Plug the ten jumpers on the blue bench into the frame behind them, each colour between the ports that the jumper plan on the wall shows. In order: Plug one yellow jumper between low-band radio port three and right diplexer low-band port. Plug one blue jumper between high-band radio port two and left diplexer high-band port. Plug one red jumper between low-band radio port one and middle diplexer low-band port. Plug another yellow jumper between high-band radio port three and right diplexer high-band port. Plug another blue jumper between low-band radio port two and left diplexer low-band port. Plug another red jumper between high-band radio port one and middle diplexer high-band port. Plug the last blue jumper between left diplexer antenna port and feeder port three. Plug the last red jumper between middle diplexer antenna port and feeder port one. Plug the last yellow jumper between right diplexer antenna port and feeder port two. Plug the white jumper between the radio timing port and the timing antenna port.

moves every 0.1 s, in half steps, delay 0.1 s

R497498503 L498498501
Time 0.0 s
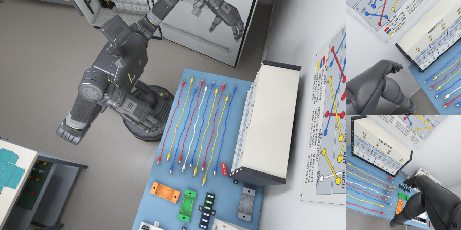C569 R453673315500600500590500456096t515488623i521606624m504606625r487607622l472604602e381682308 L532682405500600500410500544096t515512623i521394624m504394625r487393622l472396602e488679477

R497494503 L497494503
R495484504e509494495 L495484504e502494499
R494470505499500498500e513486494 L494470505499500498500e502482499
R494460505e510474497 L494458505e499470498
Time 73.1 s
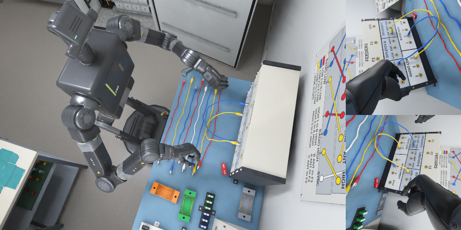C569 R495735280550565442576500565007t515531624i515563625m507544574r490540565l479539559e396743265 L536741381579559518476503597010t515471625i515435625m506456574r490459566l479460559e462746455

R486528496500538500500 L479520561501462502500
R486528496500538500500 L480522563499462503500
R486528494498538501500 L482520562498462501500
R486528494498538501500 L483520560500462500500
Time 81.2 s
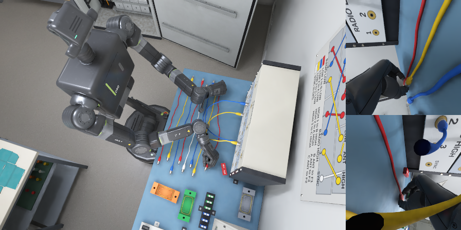C569 R510785282467564430588494453001t513536624i515560626m506544569r490540561l479540555e428752308 L536785398517564575402505518002t514465624i516441625m507455563r490457556l478458551e453758425

R496496499t503514495i503483494m500500497l500500498 L498490501t503486495i502514495
R494478500t503515495i503482493m500500497r500501497l500500498 L496474501t503485495
R484458503t503516495m500500497l500501498 L489456504t502486495
R467448508t502511497i502488496m500500497r500501498 L473446508t501491497i501509497m500500499
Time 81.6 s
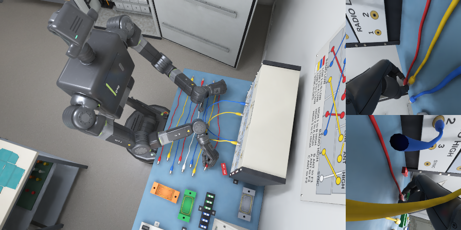C569 R509783282467564431588495453001t514536624i516559626m507544566r490541558l479541553e428752308 L536782398517564575402505518002t514464624i516441625m507455563r490457556l478458551e453758426

R440452517t501508498i501492498r500501499l500501499 L452452515t501493498i501507498
R415464525t502510497m500501499r500502499e445528484 L435464520m500500501r500500501
R403474531t502512497i502490497 L423476522t502491498i501508498
R399478532t502513496i502488496 L419478523t502489497i501510497m500500501
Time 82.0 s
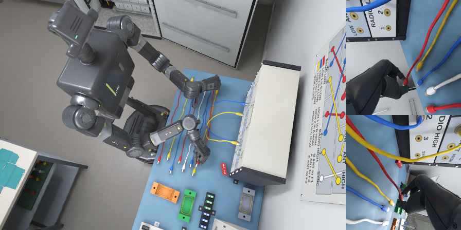C569 R496774286468564431588494453002t513535624i516559626m507545563r490542556l478542551e420756305 L526774401517564575402505518002t514465624i516441626m507455563r490457557l478458551e449759430

R401478531t502514496i502486495m500500499 L421478523t502488496i502512496r500500499
R401480531t502515495i502484494 L422478525t502486495i502513495m500500499e445512526
R408482529t503517494i503483494 L429480522t502485495i502515495e442512514
R426484524 L443484518t502483494i502516494
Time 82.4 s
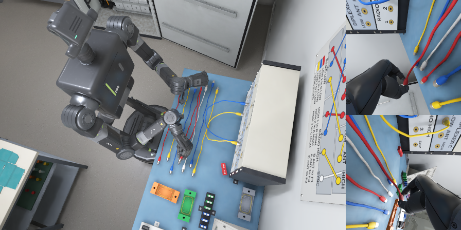C569 R476770293468565431588494454002t513535625i516558626m507545563r490543556l478542551e405761304 L509769406517564575402505518002t514465624i516441625m507455563r490457556l478458551e438762436

R452490513 L464490511i503516494
R480496504 L485496505t502486495i502513495r500499500
Rt502514495i502485494 Lt502491497i501509497
Rt502509497i501490496 Lt502492498i501507498
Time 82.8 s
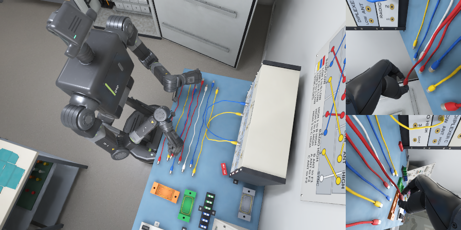C569 R467768296467564431588494453001t513536624i516559626m507545563r490543556l478542551e397763304 L502768408517564575402505518002t514465624i516441625m507455563r490457556l478458551e432763439

R502498499t502508498i501492498 Lm500500501
R500498500m500500501 Lr500501501
Rr499500501 Ll501501501
Rl500500501 L501500497
